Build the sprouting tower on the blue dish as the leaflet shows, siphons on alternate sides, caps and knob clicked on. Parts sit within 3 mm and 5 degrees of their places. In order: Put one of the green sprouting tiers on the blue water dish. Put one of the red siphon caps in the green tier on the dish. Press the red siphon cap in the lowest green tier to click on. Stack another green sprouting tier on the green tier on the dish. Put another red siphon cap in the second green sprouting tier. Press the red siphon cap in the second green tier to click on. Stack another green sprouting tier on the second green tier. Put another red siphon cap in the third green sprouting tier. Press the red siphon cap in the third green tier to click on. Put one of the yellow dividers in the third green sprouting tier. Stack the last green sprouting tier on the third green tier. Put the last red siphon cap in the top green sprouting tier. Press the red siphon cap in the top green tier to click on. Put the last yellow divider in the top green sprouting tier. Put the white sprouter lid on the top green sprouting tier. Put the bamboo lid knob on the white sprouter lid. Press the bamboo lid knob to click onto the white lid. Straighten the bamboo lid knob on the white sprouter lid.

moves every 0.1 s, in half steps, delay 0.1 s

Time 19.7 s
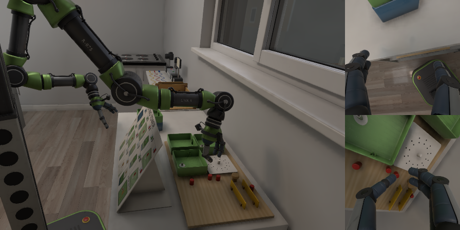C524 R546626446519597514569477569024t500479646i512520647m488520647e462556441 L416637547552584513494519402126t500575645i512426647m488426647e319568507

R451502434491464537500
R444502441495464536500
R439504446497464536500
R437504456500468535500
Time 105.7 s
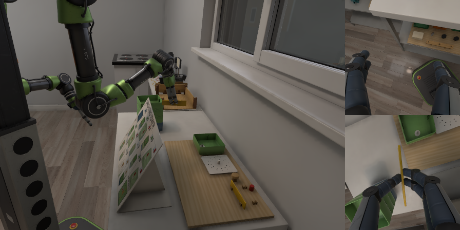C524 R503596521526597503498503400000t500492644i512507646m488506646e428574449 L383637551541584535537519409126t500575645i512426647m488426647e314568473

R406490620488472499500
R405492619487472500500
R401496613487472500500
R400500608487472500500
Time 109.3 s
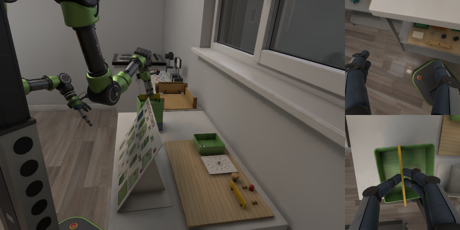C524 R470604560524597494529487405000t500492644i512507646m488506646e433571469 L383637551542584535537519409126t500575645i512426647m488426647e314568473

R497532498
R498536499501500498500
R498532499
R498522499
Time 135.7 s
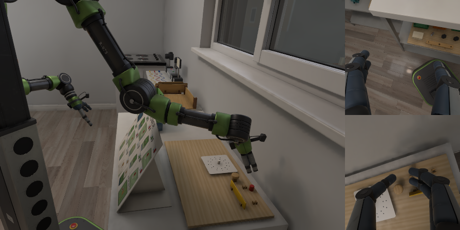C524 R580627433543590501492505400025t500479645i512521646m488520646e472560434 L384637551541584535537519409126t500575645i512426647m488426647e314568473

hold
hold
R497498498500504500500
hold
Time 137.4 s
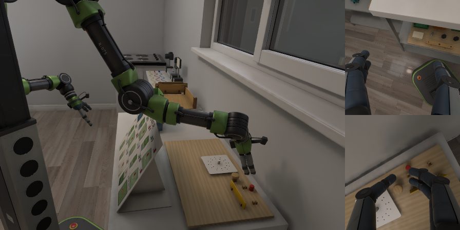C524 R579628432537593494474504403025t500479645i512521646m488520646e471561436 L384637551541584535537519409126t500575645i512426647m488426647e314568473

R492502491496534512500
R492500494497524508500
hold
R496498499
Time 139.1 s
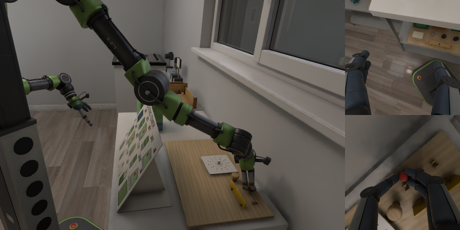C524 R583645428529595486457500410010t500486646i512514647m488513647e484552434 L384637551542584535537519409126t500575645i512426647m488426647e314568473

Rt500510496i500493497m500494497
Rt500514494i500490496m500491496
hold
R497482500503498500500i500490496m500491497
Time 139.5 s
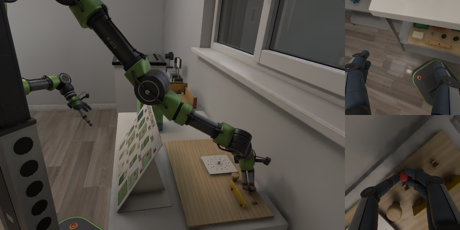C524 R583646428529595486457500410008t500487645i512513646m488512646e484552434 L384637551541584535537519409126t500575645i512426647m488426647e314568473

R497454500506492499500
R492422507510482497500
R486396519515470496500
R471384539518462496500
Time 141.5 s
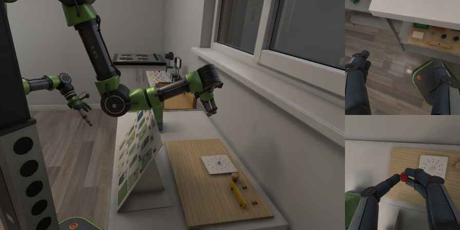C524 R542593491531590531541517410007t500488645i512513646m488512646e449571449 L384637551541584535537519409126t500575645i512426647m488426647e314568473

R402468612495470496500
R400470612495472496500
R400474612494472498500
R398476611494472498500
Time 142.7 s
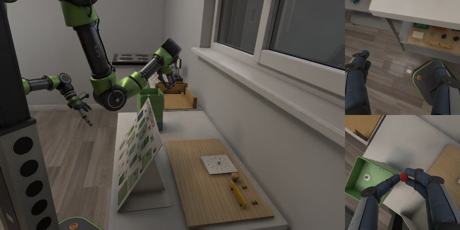C524 R494584544520593531578504437007t500488645i512513646m488512646e441571462 L384637551541584535537519409126t500575645i512426647m488426647e314568473

R385522592486470502500
R395526579486472502500
R410528561488476503500
R439524539490482503500
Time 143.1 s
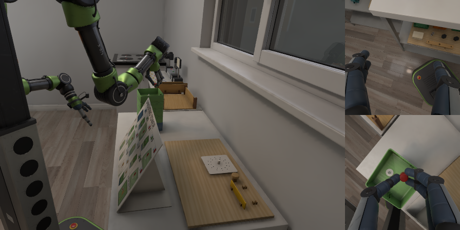C524 R476587559515595527587500450007t500488645i512513646m488512646e440570470 L383637551541584535537519409126t500575645i512426647m488426647e314568473

R464514518
R485506506499494502500
hold
hold
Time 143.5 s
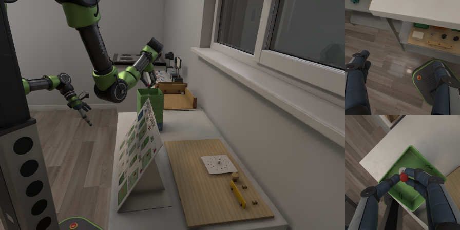C524 R468590564512596523590499457007t500488645i512513646m488512646e439569473 L383637551542584535537519409126t500575645i512426647m488426647e314568473

hold
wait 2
R500500497
R501500496
hold
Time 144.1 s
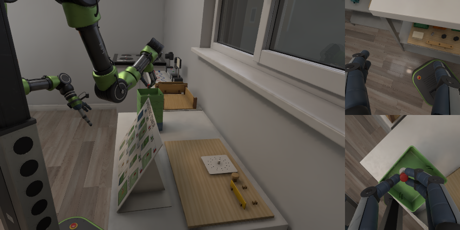C524 R468590564512596524590499457007t500488645i512513646m488512646e439569473 L383637551542584535537519409126t500575645i512426647m488426647e314568473

hold
hold
hold
R496516499501500496500
R494534501503500492500
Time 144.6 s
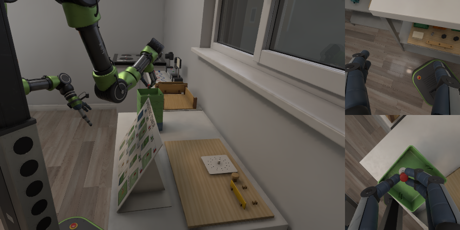C524 R468590564512596524590499457007t500488645i512513646m488512646e439569473 L383637551542584535537519409126t500575645i512426647m488426647e314568473

R493546500
R496544499
R498536499
R498530499
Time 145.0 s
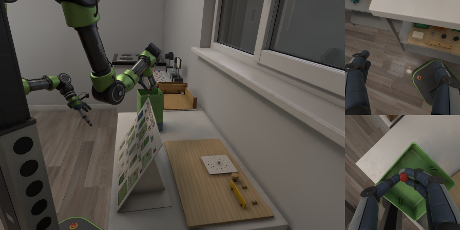C524 R468597564515596525590497457007t500488645i512513646m488512646e437570470 L383637551542584535537519409126t500575645i512426647m488426647e314568473

R498526499
R498522499
R500516497
hold
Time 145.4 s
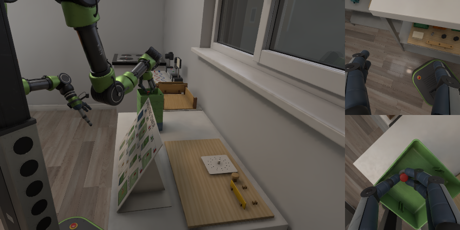C524 R468601565515596525590497457007t500488645i512513646m488512646e437570469 L383637551542584535537519409126t500575645i512426647m488426647e314568473

hold
hold
Rt500507498i500491497m500492497
R498498499t500502499i500497499m500497499
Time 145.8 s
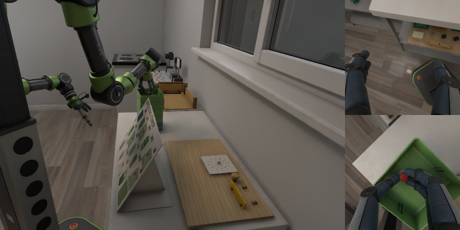C524 R468602564515596525590497457007t500488645i512513646m488512646e437570469 L383637551542584535537519409126t500575645i512426647m488426647e314568473

Rt500499500i500501500m500501500
Rt500498500i500502500m500503500
Rt500497500i500504500m500504500
Rt500496500i500504500m500504500
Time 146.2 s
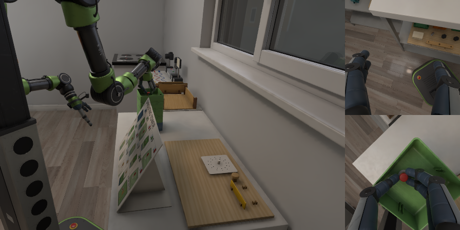C524 R468602564515596525590497457012t500485645i512515647m488514646e437570469 L383637551542584535537519409126t500575645i512426647m488426647e314568473

Rt500495500i500505500m500506500
Ri500503500m500504500
hold
hold
R500496497t500499500
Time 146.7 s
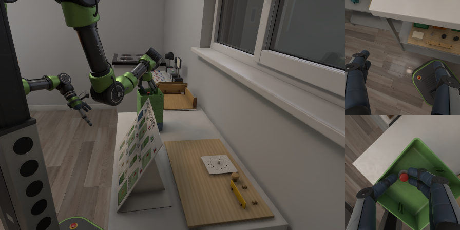C524 R468602565515596525590497457022t500480645i512519647m488519647e437570469 L383637551542584535537519409126t500575645i512426647m488426647e314568473

R500478497
R497460498500496500500
R491456496499490502500
R482464491495480504500
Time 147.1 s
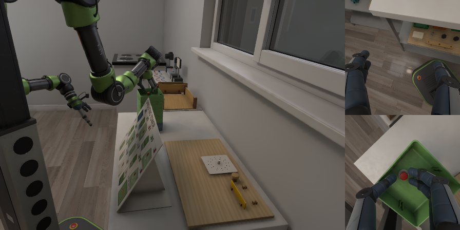C524 R468598564515596525591497458023t500479645i512519647m488519647e437570469 L383637551542584535537519409126t500575645i512426647m488426647e314568473

R476482489494474505500
R476498489494474508500
R482512491495480506500
R490520493
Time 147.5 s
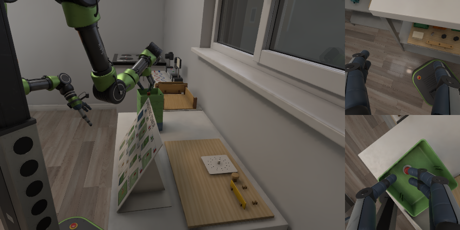C524 R464596563509597524595499470023t500479645i512519647m488519647e438569472 L383637551542584535537519409126t500575645i512426647m488426647e314568473

R496522495499494502500
R502524497
R505522496
R505524496
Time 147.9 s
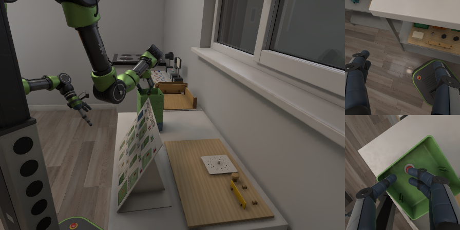C524 R464598563507597524597499474022t500479645i512518645m488519647e438569472 L383637551542584535537519409126t500575645i512426647m488426647e314568473

R505522496
Ri500505503
Ri500506504
Ri500508505
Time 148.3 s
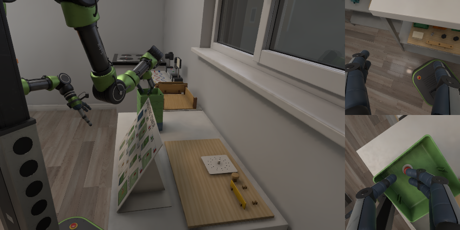C524 R465599562508597525597499474020t500479645i512515643m488519647e438569471 L383637550542584535537519409126t500575645i512426647m488426647e314568473

Ri500509506
Ri500510506
R494508498i500511507
R487494500i500512507
R484476501498502503500i500513506
R490456500497506500500i500512505
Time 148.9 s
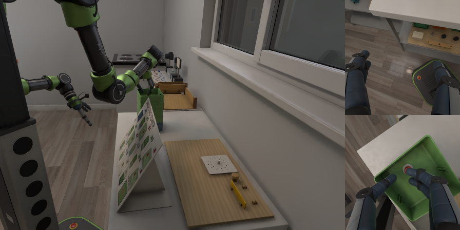C524 R464599562508597525597499474021t500479645i512517646m488519647e438569472 L383637551542584535537519409126t500575645i512426647m488426647e314568473

R499444494498516499500
R506444485501528496500i500497498
R516456472502540494500t500501500i500488496m500499500
R528468459503548492500t500505499i500485495m500496499
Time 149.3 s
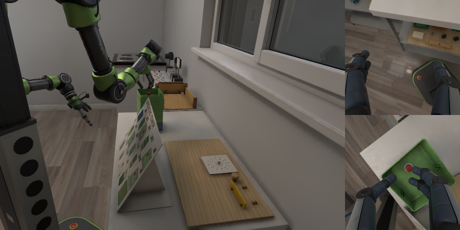C524 R464592562510597523595498467027t500479645i512527650m488519647e438569472 L384637551542584534537519409126t500575645i512426647m488426647e314568473

R543476445505552494500t500501500i500493498m500499500
R553482432505552496500t500505499i500494498m500496499
R564488420507552498500t500501500i500501500m500499500
R570492412506552499500t500503499i500498499m500498499
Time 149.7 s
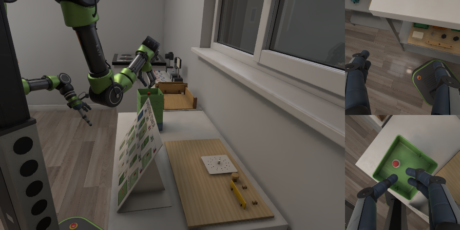C524 R469587555519596521582496443016t500482645i512515646m488517646e436571466 L383637551542584535537519409126t500575645i512426647m488426647e314568473

R576496404504552501500t500499501i500502501m500500501
R579498399506552502500t500501500i500499500m500499500
R583502395508552503500t500505499i500496499m500496499
R584504390506552505500t500499500i500501500m500500501
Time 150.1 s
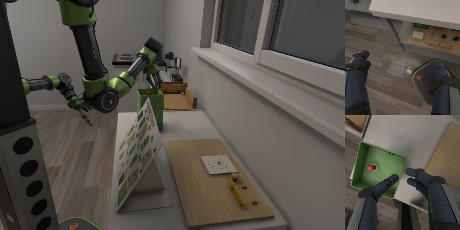C524 R481586541524596518563499422015t500483645i512515646m488516646e433573456 L383637551542584535537519409126t500575645i512426647m488426647e314568473

R585508389507552508500t500498501m500501501
R587510385507552508500m500502501
R588512384508552509500
R587514383507550510500
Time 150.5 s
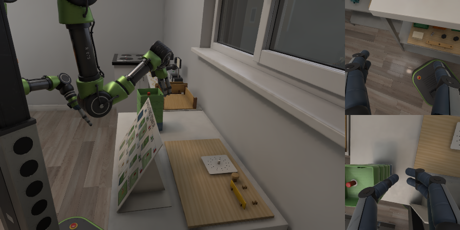C524 R495587523524596515539505408015t500483645i512515646m488516647e429574450 L383637551542584535537519409126t500575645i512426647m488426647e314568473

R587514383509550512500
R586516380509550512500
R586518380509550514500
R586520380509550514500
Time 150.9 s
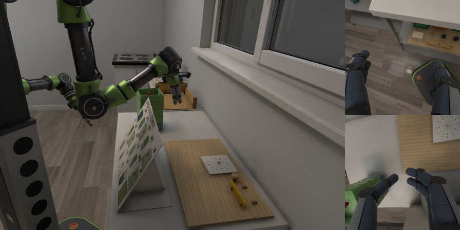C524 R509590505522597514511511401015t500483645i512515646m488516647e428574447 L383637551542584535537519409126t500575645i512426647m488426647e314568473

R586522380509550514500
R586524380508550516500
R586526377508550516500
R585526379508548516500
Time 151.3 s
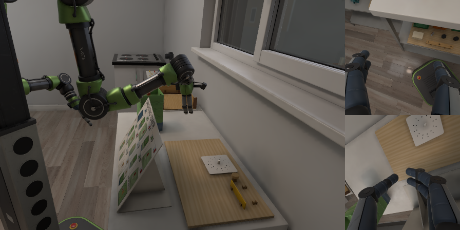C524 R523593486517598514483517403015t500483646i512515646m488516647e432574447 L384637551542584535537519409126t500575645i512426647m488426647e314568473

R583528377508548516500
R582530379508548516500
R579534377507548518500
R578536378507548518500
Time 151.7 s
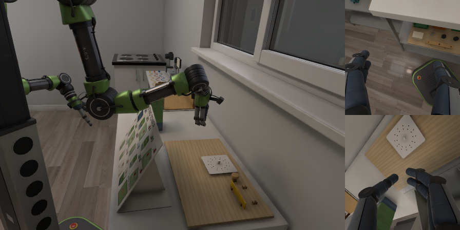C524 R537598467511598515456519412015t500483646i512515646m488516647e440573445 L384637551542584535537519409126t500575645i512426647m488426647e314568473

R575538379507550518500
R574540380507550518500
R570542382507550518500
R567546386507548518500
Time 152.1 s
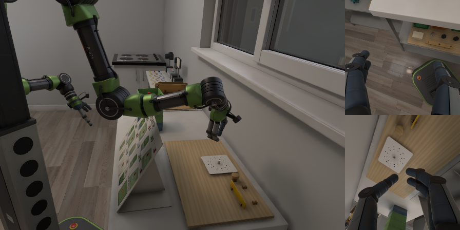C524 R549604448505598518433517428015t500483646i512515646m488516647e451570441 L384637551542584535537519409126t500575645i512426647m488426647e314568473

R562550389505548516500
R557554393503550517500
R551558398503550517500
R544562403501550516500
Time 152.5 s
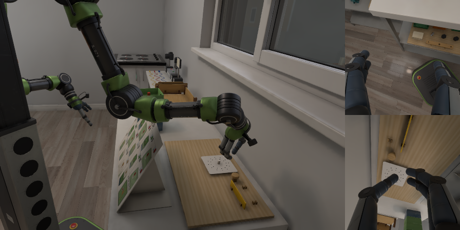C524 R560612430500598521415511449015t500483646i512515646m488516647e462565434 L384637551542584535537519409126t500575645i512426647m488426647e314568473

R535562416501548516500
R525560429500544513500
R514548451498534509500
R506528472
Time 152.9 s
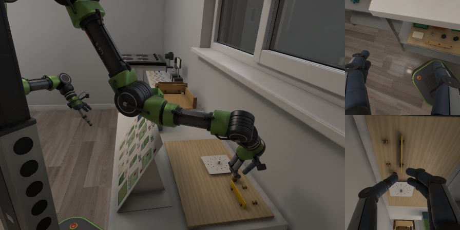C524 R566623415497597523404503474015t500483646i512515646m488516647e470560429 L384637551542584535537519409126t500575645i512426647m488426647e314568473

hold
hold
R497500500
R497500500500500500500
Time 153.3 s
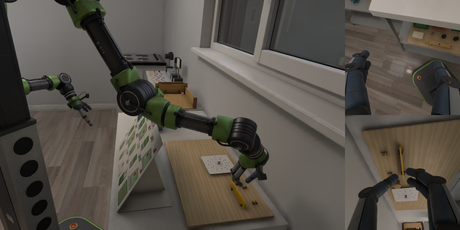C524 R567626412497597522402501482015t500483646i512515646m488516647e472559427 L384637551542584535537519409126t500575645i512426647m488426647e314568473

hold
hold
R498522506
R498548513500500503500
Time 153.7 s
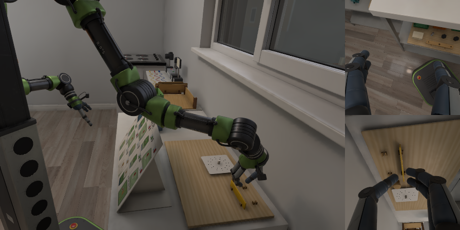C524 R567627412497597522402501482015t500483646i512515646m488516647e472559427 L384637551541584535537519409126t500575645i512426647m488426647e314568473

R497572520
R497580520t500504500i500497501m500495500
R497574518t500505500i500496501
R495562514t500505500i500495500m500494500
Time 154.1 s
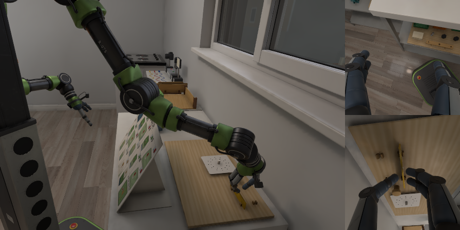C524 R567637415495597523402499482012t500485646i512514647m488514647e475557427 L384637551542584535537519409126t500575645i512426647m488426647e314568473

R494538508t500505500i500494500m500494500
R495518504t500505500i500494500m500494500
Rt500505500i500494500m500494500
Rt500505498i500496498m500496498
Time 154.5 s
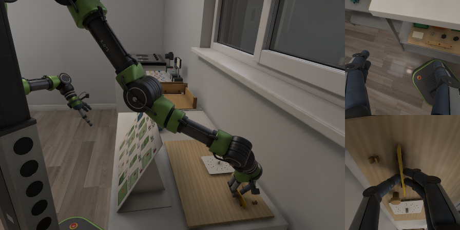C524 R567644416495597522402499482001t500490646i512509647m488508647e477556427 L384637551542584535537519409126t500575645i512426647m488426647e314568473

Rt500515492i500489494m500488494
Rt500524485i500482489m500481489
Rt500525484i500479489m500478488
Rt500525485i500479489
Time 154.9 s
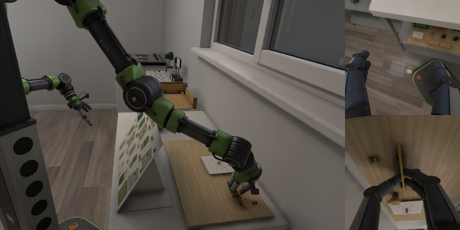C524 R567644416495597522402499482000t500493644i512507646m488507647e477556427 L384637551541584535537519409126t500575645i512426647m488426647e314568473

R497486500500498497500
R497468500500492497500
R496448505502482494500
R493436512503468492500
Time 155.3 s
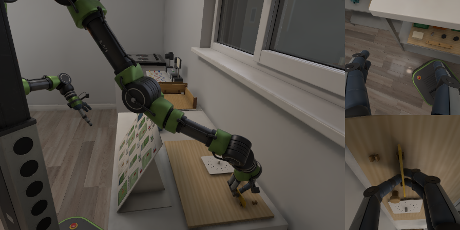C524 R567642416496597522402500480000t500493644i512507646m488507647e476557427 L384637551541584535537519409126t500575645i512426647m488426647e314568473

R487430525503458490500
R481428539501452488500
R476424552500450490500
R468420566499448492500
